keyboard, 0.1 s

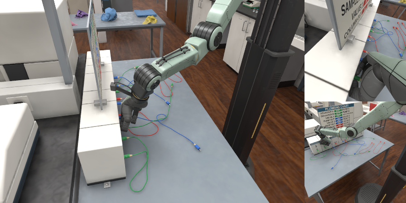R -115 567 597, -26 86 -44, -18 40 90, 7, tips 21 38 129, 24 75 129, 8 52 88, -13 49 78. Base. Camera 680, 0 58 81, 100 0 0

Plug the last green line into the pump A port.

> d2 r1 w1 thumb 1 2 0 index 0 -2 -1
